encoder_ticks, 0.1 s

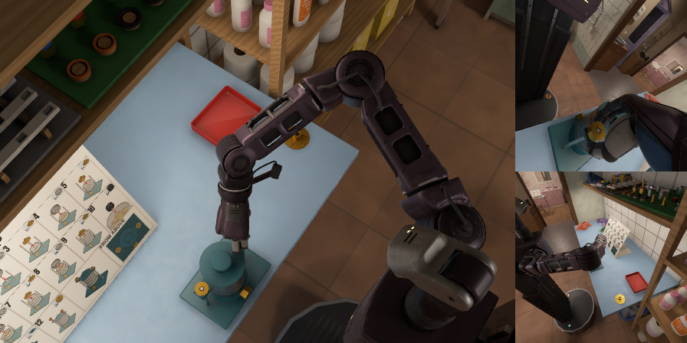R joints 104 31 -114 104 134 -54 -71, 396 -3 169, 0 -1 -100, -54 84 -1, 29, tips 12 17 104, 20 59 106, 6 59 105, -8 36 47, -18 35 43. Torso joints 680. Base. Camera 160 277 1305, 23 -33 -91, -81 -59 1
3232,2398,755,3232,3578,1435,1245,29,12,17,104,20,59,106,6,59,105,-8,36,47,-18,35,43,680,0,0,2048

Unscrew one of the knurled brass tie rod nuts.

3334,2425,630,3356,3497,1685,1551,32,13,17,104,20,61,106,6,61,105,-8,36,49,-18,34,43,681,0,0,2048
